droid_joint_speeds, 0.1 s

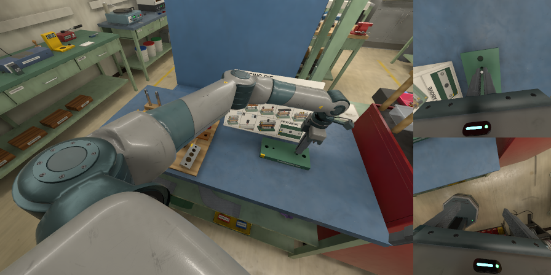R joints 67 54 -49 134 -85 115 -104, 439 -284 233, 0 0 -100, 0 -100 0, 128. L joints 82 10 -94 62 -94 81 -14, 723 31 59, 0 0 -100, -92 -38 0, 9. Torso joints 739. Base. Head 42 48. Camera 115 51 642, 49 45 -75, 67 -74 0

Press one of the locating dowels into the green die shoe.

[0.00, 0.00, 0.00, 0.00, 0.00, 0.00, 0.00, 0.00, -0.02, -0.02, -0.01, -0.02, -0.01, -0.02, 0.00, 1.00, 0.000, 0.000, 0.000, 0.00, 0.00, 0.00]
